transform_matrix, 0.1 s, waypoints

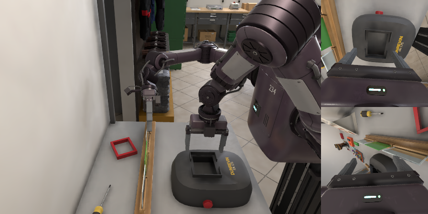R 483 -123 180, -5 79 -61, 4 -60 -80, 110. L 290 -5 163, 1 0 -100, -100 1 -1, 104. Base. Camera 440 611 666, 0 -87 -49, -100 -1 1
right matrix: 0.998 0.042 -0.049 0.483 0.064 -0.605 0.794 -0.123 0.003 -0.795 -0.606 0.180; gripper: 0.110
left matrix: -0.009 -1.000 0.009 0.290 -1.000 0.009 0.005 -0.005 -0.005 -0.009 -1.000 0.163; gripper: 0.104
base: 0.000 0.000 0.000

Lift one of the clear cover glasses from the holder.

right matrix: 0.997 0.048 -0.058 0.487 0.075 -0.612 0.787 -0.121 0.002 -0.789 -0.614 0.170
left matrix: 0.003 -1.000 0.002 0.296 -1.000 -0.003 0.001 -0.002 -0.001 -0.002 -1.000 0.162
base: 0.001 0.001 0.000
